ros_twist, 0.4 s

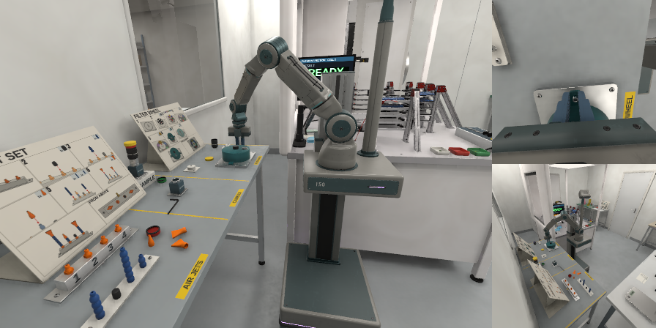R -151 -460 32, 0 0 -100, 3 100 0, 14. Base. Camera 1064 -142 420, -91 -22 -35, -22 98 -5

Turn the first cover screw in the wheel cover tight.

twist: {linear: {x: -0.020, y: 0.024, z: -0.002}, angular: {x: 0.00, y: 0.00, z: 0.00}}
gripper: {position: 0.013}
cmd_vel: {linear: {x: 0.000, y: 0.000}, angular: {z: 0.003}}
